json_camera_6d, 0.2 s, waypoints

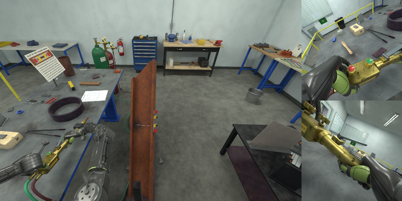R -631 334 982, -48 84 26, -85 -37 -38, 0, tips 76 59 100, 20 34 83, 6 28 74, -8 24 72, -19 26 74. L -612 378 743, 4 62 78, 100 4 -9, 38, tips 14 -12 124, 15 -86 125, 7 -45 63, -10 -43 56, -22 -42 51. Base. Camera 1812, 0 -79 -61
{"right": {"position": [-0.631, 0.334, 0.982], "rotation": [0.223, 0.397, -0.890, -0.851, -0.367, -0.377], "gripper": 0.000, "thumb": [0.076, 0.059, 0.100], "index": [0.020, 0.034, 0.083], "middle": [0.006, 0.028, 0.074], "ring": [-0.008, 0.024, 0.072], "little": [-0.019, 0.026, 0.074]}, "left": {"position": [-0.612, 0.378, 0.743], "rotation": [0.087, -0.783, 0.616, 0.995, 0.043, -0.087], "gripper": 0.038, "thumb": [0.014, -0.012, 0.124], "index": [0.015, -0.086, 0.125], "middle": [0.007, -0.045, 0.063], "ring": [-0.010, -0.043, 0.056], "little": [-0.022, -0.042, 0.051]}, "base": [0.000, 0.000, 0.000]}

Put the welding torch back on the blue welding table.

{"right": {"position": [-0.629, 0.342, 0.986], "rotation": [0.222, 0.364, -0.905, -0.858, -0.367, -0.358], "gripper": 0.000, "thumb": [0.068, 0.079, 0.089], "index": [0.020, 0.031, 0.080], "middle": [0.006, 0.029, 0.071], "ring": [-0.008, 0.025, 0.070], "little": [-0.016, 0.025, 0.068]}, "left": {"position": [-0.612, 0.388, 0.751], "rotation": [0.098, -0.784, 0.613, 0.994, 0.050, -0.096], "gripper": 0.024, "thumb": [0.011, -0.047, 0.116], "index": [0.019, -0.050, 0.118], "middle": [0.007, -0.045, 0.063], "ring": [-0.010, -0.043, 0.056], "little": [-0.022, -0.042, 0.051]}, "base": [0.000, 0.000, 0.000]}
